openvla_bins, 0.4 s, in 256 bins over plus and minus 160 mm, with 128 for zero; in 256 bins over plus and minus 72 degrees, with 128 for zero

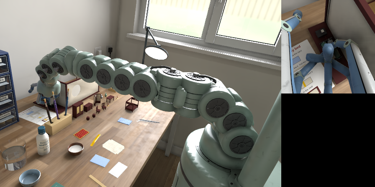R -452 43 949, -39 48 78, 84 53 9, 104, tips 0 -100 191, 8 -3 192, -21 -28 140, 23 -32 116, 6 2 179. Camera 523, 13 -90 -42

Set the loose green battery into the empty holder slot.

133 107 117 128 128 128 147 128 128 128 127 129 126 128 128 128 128 128 128 133 130 127
